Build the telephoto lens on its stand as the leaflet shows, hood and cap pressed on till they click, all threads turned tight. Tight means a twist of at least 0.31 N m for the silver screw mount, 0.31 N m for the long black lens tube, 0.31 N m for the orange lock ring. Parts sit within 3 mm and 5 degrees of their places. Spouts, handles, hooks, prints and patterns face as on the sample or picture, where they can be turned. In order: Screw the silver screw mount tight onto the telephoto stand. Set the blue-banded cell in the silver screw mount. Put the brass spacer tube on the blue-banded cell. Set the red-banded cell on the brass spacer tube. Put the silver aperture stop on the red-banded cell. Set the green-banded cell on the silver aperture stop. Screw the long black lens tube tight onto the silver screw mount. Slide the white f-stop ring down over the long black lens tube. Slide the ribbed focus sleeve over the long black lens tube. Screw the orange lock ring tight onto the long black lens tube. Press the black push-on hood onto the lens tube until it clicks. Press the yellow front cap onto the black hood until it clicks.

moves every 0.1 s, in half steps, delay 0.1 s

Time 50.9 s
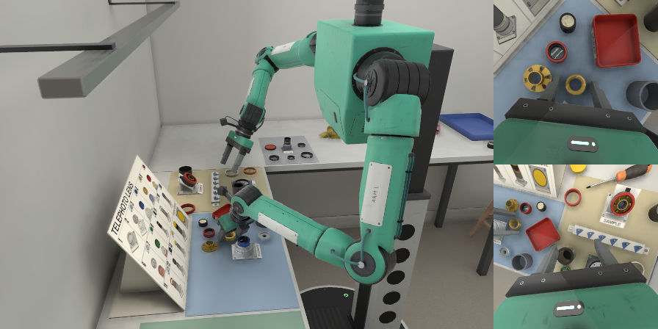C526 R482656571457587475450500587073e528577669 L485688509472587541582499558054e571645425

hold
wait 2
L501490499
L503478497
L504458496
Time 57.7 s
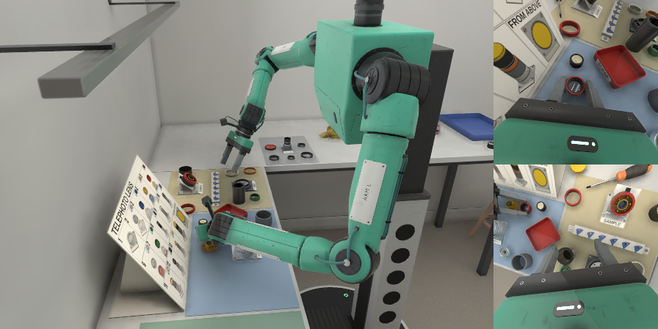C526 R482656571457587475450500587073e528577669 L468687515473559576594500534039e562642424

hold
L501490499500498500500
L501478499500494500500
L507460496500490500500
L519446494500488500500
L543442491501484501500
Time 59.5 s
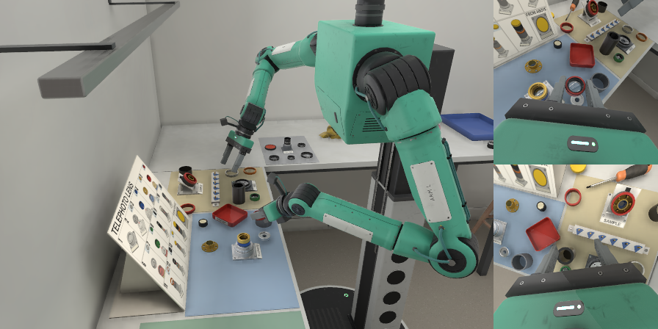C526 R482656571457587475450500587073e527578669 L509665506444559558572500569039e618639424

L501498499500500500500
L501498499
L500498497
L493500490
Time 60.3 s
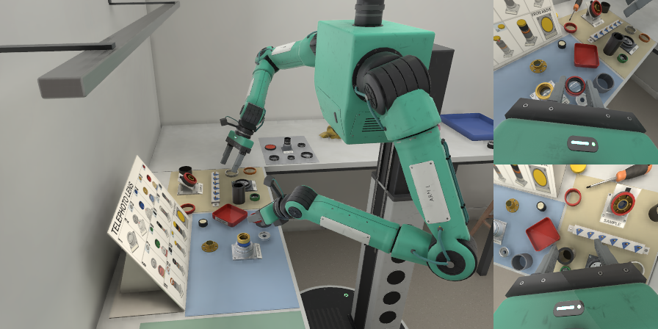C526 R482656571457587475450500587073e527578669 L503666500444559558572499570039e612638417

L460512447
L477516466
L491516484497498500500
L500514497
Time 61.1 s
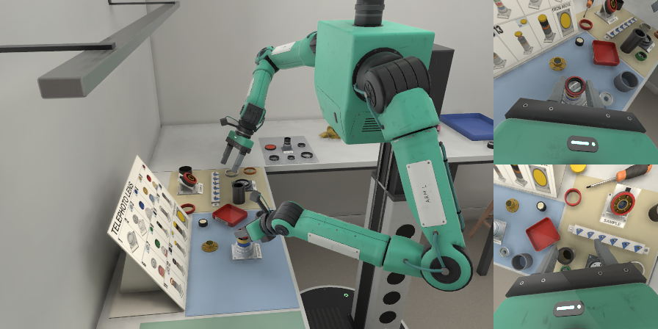C526 R482656571457587475450500587073e528578669 L496671491444559558572499570039e607636411

L501506499
L503504500
hold
hold
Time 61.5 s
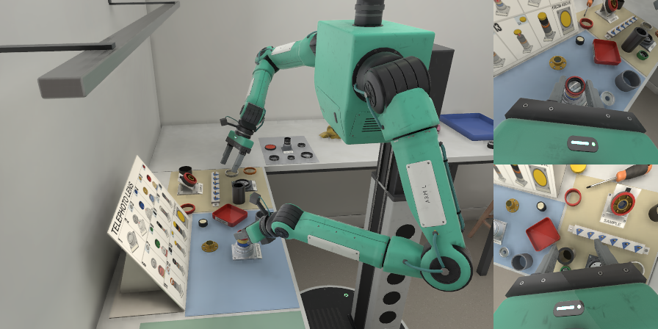C526 R482656571457587475450500587073e528577669 L496672491444559558572499570039e607636411

L501500499500500500517
hold
L503498500
hold
hold
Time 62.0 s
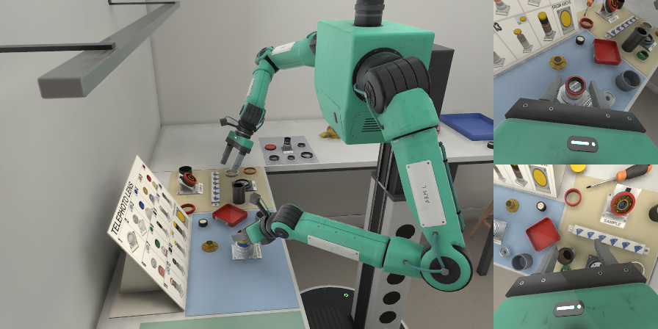C526 R482656571457587475450500587073e528578669 L496672491444559558572499570056e607636411

L501498499
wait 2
L509488492500504500500
L519474488499508499500
L533452489499514499500
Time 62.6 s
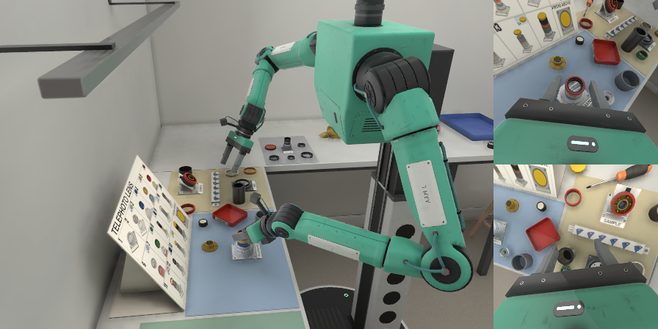C526 R482656571457587475450500587073e528578669 L496671490444559559572499569056e607636410

L545434499499520499504
L551430529499524499500
L550444557500526500500
L548498564500526500500
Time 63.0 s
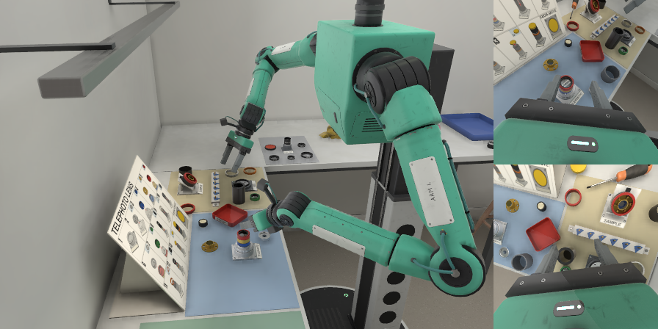C526 R482656571457587475450500587073e528577669 L505660491453560565581499559060e606630401

L543554553499526499500
L534584534499526499500
L523586517499524499500
L517568506500516500500
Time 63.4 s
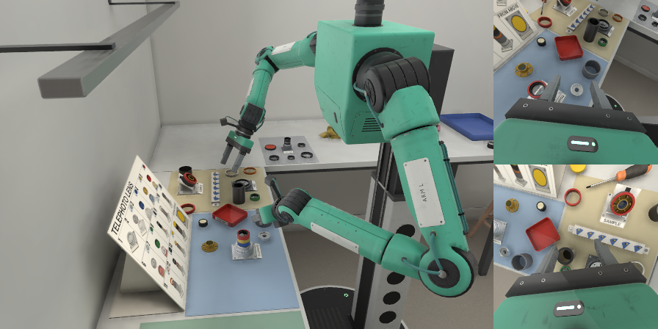C526 R482656571457587475450500587073e528578669 L513667503467561572590499543060e602631401

L510542502500510500500
L507520502
hold
hold
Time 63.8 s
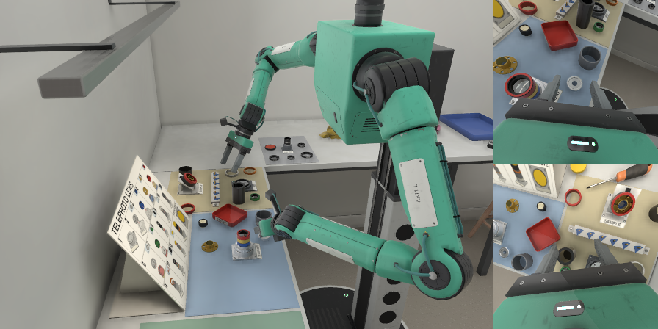C526 R482656571457587475450500587073e527578669 L516677504473561574594499535060e598631400

hold
L498510504
L497522511
L495534518
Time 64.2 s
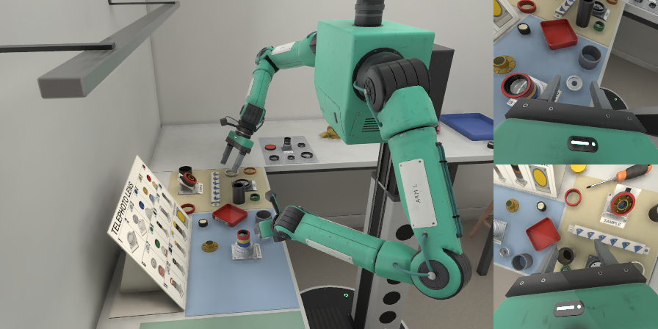C526 R482656571457587475450500587073e528578669 L515679504473561574594499535060e598632401

L495538521
L496532517
L498520510
L500508503
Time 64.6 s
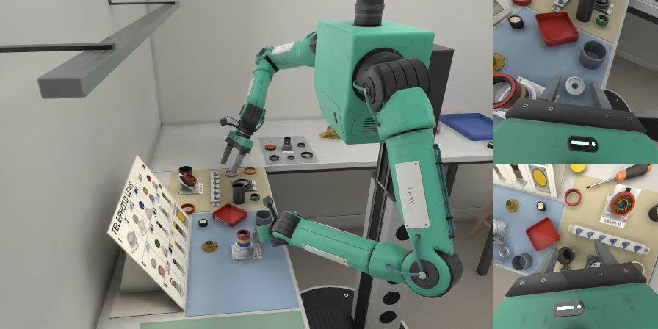C526 R482656571457587475450500587073e528578669 L514686508473561574594499535060e597635406

hold
hold
L501498499500500500469
hold
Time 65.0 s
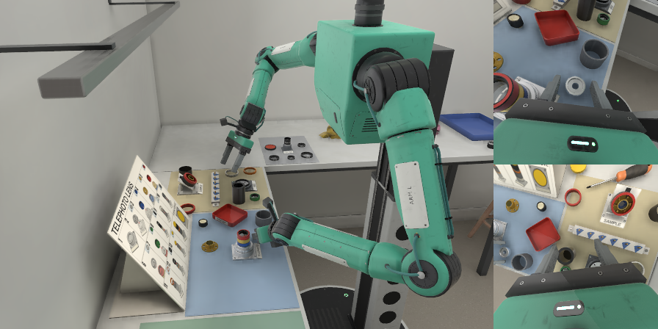C526 R482656571457587475450500587073e528578669 L514687509473561574594499535058e596635406

hold
hold
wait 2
L501490499500498500500
L501476499500492500500
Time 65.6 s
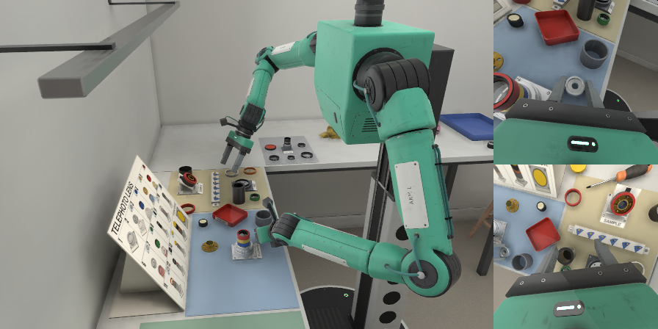C526 R482656571457587475450500587073e528578669 L514687509473561574594499535039e596635406

L499456499500484500500
L499438496499478501500
L498424477499470501500
L498418459500466500500
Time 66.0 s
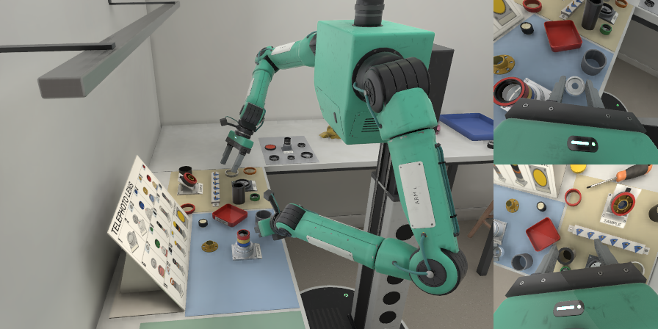C526 R482656571457587475450500587073e528578669 L513678508466562571590499544039e603636409

L498430442500466500500
L499450433500468500500
L500470443500476500500
L499484463499484501500
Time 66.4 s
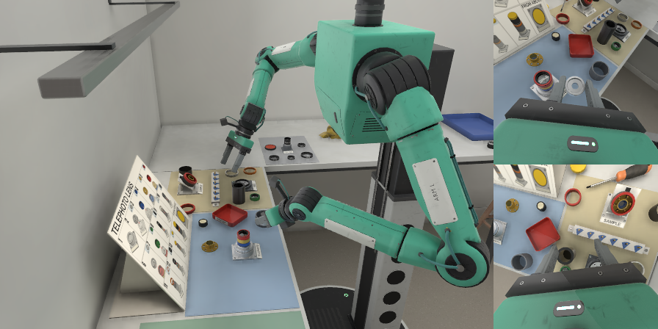C526 R482656571457587475450500587073e528578669 L512663495449562559575499566039e619632412

L501494483
hold
L501498499
hold
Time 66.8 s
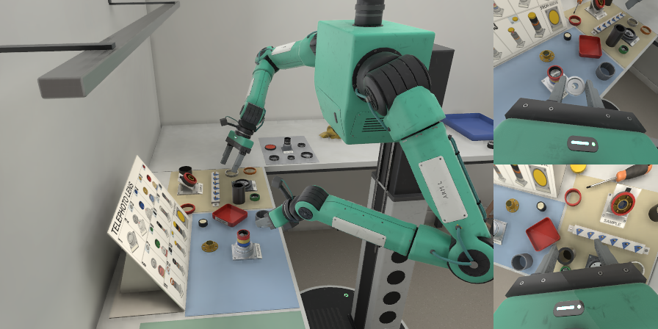C526 R482656571457587475450500587073e527578669 L512662492446563556572500570039e621632412

L500498500
L492500500
L479500498
L458502495
L441504492501500501500
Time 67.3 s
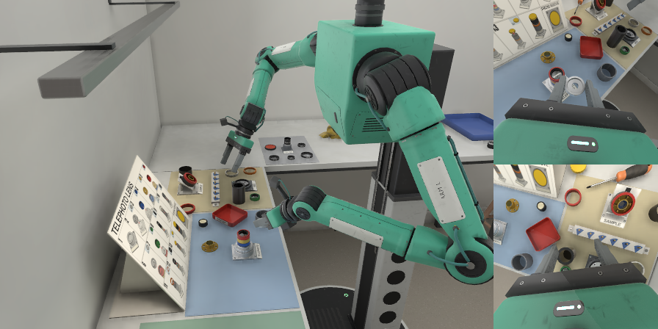C526 R482656571457587475450500587073e527578669 L510662492446562556572500570039e619633412

L438508492
L448512493
L471514494
L492514497
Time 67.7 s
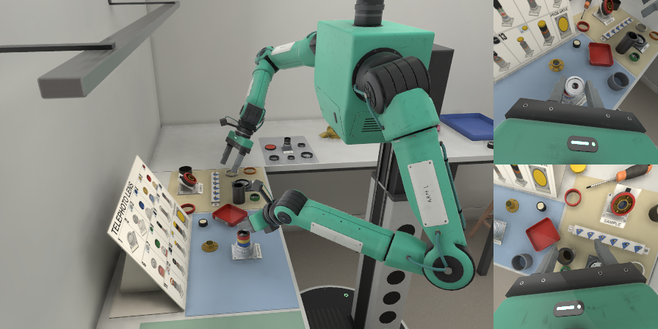C526 R482656571457587475450500587073e527578669 L497664491446562557572500569039e608637413

L501512499
L501510499
L501508499
L501508499
